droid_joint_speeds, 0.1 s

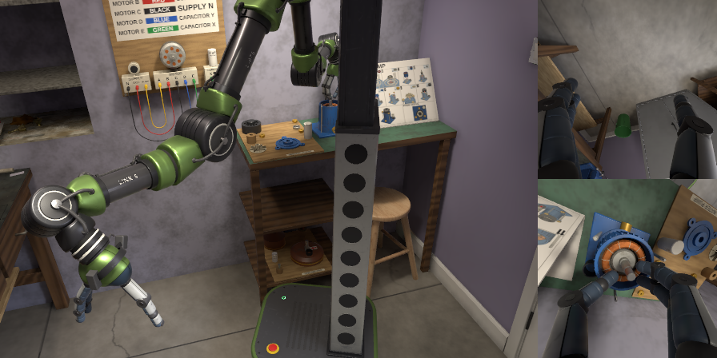R joints 99 8 93 -14 -77 -149, -5 -665 171, 13 16 -98, 63 75 21, 24, tips 0 -21 145, 12 20 147, -12 20 146. L joints 60 33 62 -37 -112 -69, 298 723 209, 0 0 -100, -100 0 0, 126, tips 0 75 145, 12 -74 147, -12 -74 147. Torso joints 817. Base. Camera -110 1235 806, 19 -85 -49, -98 -19 -5

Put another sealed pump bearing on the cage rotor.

[0.00, 0.02, 0.10, 0.00, -0.11, -0.03, 0.81, 0.000, 0.000, 0.000, 0.000, 0.000, 0.000, 0.000, 0.000, 0.000, 0.00, 0.00, 0.00, 0.00, 0.00, 0.00, 0.00, 0.000, 0.000, 0.000, 0.000, 0.000, 0.000, 0.000, 0.000, 0.000, 0.000, 0.000, 0.000, 0.00]
